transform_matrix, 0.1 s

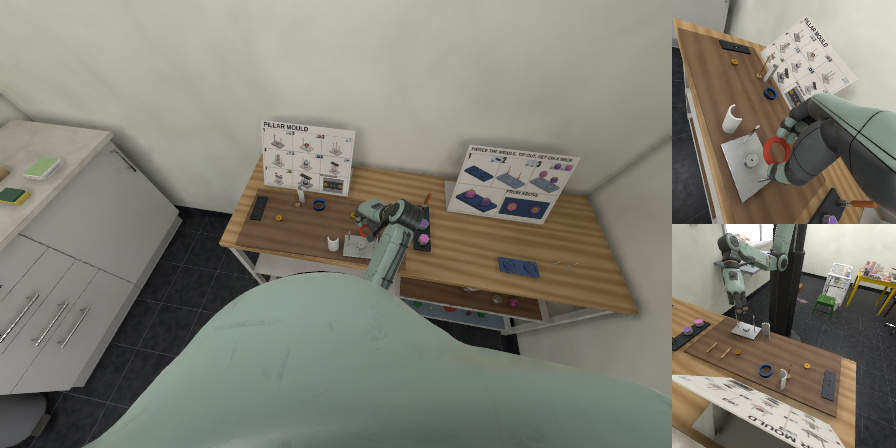R 516 -206 177, -1 -1 -100, 96 29 -1, 47, tips 19 19 149, 31 85 150, 8 85 150, -13 50 71. Camera 97 -13 943, 51 -10 -86, -19 -98 0
matrix: -0.293 0.956 -0.011 0.516 0.956 0.293 -0.014 -0.206 -0.010 -0.015 -1.000 0.177; gripper: 0.047; thumb: 0.019 0.019 0.149; index: 0.031 0.085 0.150; middle: 0.008 0.085 0.150; ring: -0.013 0.050 0.071

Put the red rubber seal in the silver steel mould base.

matrix: -0.294 0.956 -0.009 0.517 0.956 0.294 -0.011 -0.197 -0.008 -0.012 -1.000 0.162; gripper: 0.033; thumb: 0.020 0.026 0.148; index: 0.031 0.083 0.149; middle: 0.008 0.083 0.149; ring: -0.013 0.049 0.072
